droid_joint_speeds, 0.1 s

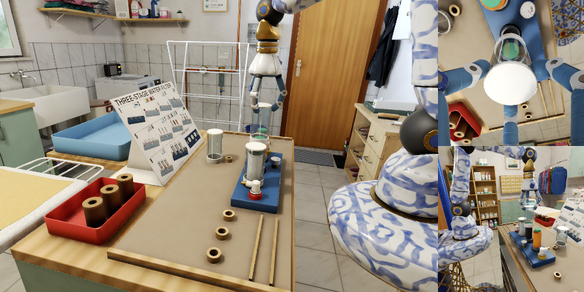R joints 10 8 -12 103 2 69 -155, 434 -137 252, 0 0 -100, -68 73 0, 51, tips 0 -34 146, 29 16 145, -30 16 146. Torso joints 557. Base. Camera 349 614 422, 26 -89 -37, -96 -28 2

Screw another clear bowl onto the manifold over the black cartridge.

[0.03, 0.18, 0.02, 0.36, 0.05, -0.54, -0.05, 0.74, 0.000, 0.000, 0.000, 0.000, 0.000, 0.000, 0.000, 0.000, 0.000, 0.000, 0.000, 0.000, 0.00]
